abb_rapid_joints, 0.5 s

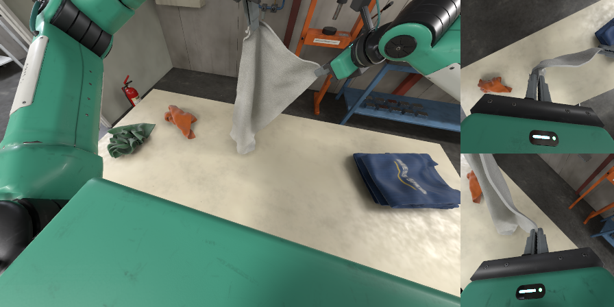R joints 91 42 -70 111 69 -71 10, 650 -98 1260, 62 39 -68, 75 -57 35, 3. L joints 108 32 -73 90 89 -96 24, 652 120 1355, 39 -15 -91, -56 -82 -10, 4. Torso joints 711. Base. Head 17 54. Camera 126 21 1491, 55 17 -82, 30 -95 0
T_ROB_R: MoveAbsJ [91.1,41.8,-70.4,111.0,69.4,-71.0,9.7], vmax, fine, tool0;
T_ROB_R: g_MoveTo 3.0;
T_ROB_L: MoveAbsJ [107.5,31.7,-73.0,90.1,89.4,-96.2,24.3], vmax, fine, tool0;
T_ROB_L: g_MoveTo 4.5;
Set_torso [710.7];
Set_base [0.0,0.0,0.0];
Set_head [17.3,54.5];

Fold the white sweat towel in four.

T_ROB_R: MoveAbsJ [97.7,40.4,-71.5,107.4,76.1,-79.3,-0.8], vmax, fine, tool0;
T_ROB_R: g_MoveTo 3.4;
T_ROB_L: MoveAbsJ [109.1,31.4,-74.5,91.1,88.4,-96.8,9.7], vmax, fine, tool0;
T_ROB_L: g_MoveTo 4.7;
Set_base [0.0,-0.1,0.0];
